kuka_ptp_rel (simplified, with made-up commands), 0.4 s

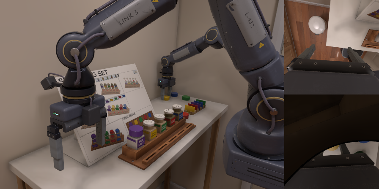R joints 17 64 0 50 -22 62 10, 624 -368 17, 0 0 -100, -29 -96 0, 48. L joints 8 28 -42 87 4 57 -46, 398 515 158, 0 0 -100, 0 -100 0, 110. Torso joints 578. Base. Camera 59 808 427, 51 -81 -29, -84 -54 3

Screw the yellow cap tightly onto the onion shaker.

R: PTP_REL {A1 -0.43, A2 -0.96, A3 -0.05, A4 0.53, A5 0.06, A6 0.61, A7 0.23}
R: GRIP(37.3)
